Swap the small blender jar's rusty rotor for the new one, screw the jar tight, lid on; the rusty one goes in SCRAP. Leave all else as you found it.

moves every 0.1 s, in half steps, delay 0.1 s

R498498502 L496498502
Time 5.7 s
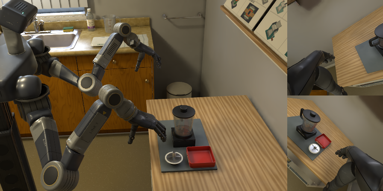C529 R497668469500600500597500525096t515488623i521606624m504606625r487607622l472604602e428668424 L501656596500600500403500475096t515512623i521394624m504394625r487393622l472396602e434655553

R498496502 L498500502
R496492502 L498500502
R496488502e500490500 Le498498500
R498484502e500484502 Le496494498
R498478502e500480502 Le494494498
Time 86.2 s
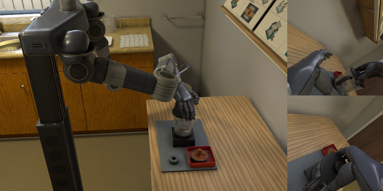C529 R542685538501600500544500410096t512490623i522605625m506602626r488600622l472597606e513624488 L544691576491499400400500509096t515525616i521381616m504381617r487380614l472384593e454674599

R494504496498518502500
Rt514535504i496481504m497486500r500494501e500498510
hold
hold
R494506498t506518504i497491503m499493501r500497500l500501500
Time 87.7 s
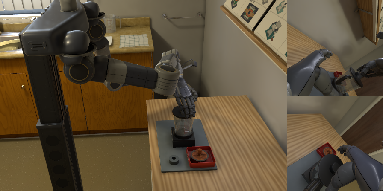C529 R541677537500600500535500406096t515475616i521619616m505619618r488619614l472613596e516612489 L542687582491499400400500509096t515525616i521381616m504381617r487380614l472384593e453674600

R498410498e508398502 L484470544e506498508
R498412498t497500499e500400502 L486476538e504500510
R498418500e494414504 L488482530
R498436500e490428502 L492486516
R498458498e490446502
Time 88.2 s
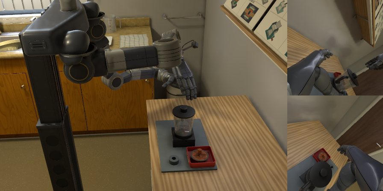C529 R541653538500600500535500406096t516475616i522619616m504619618r488620614l472616593e516587489 L539681593491499400400500509096t515525616i521381616m504381617r487380614l472384593e454673603

R498478498i499499500e494474502
L498500498
hold
hold
hold
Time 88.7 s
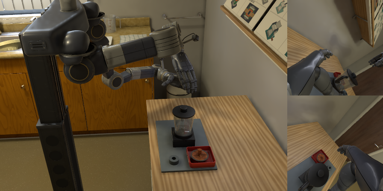C529 R541650538500600500535500406096t515475616i521618616m504619618r488620614l472616593e515584490 L538681593491499400400500509096t515525616i521381616m504381617r487380614l472384593e454673603

hold
hold
hold
hold
hold
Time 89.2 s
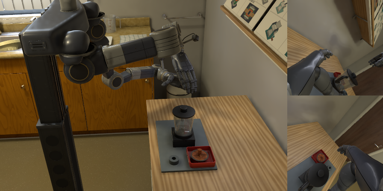C529 R541650538500600500535500406096t515475616i521618616m504619618r488620614l472616593e515584490 L538681593491499400400500509096t515525616i521381616m504381617r487380614l472384593e454673603

L498498498
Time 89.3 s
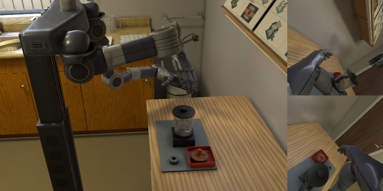C529 R541650538500600500535500406096t515475616i521618616m504619618r488620614l472616593e515584490 L538681593491499400400500509096t515525616i521381616m504381617r487380614l472384593e454673603

done
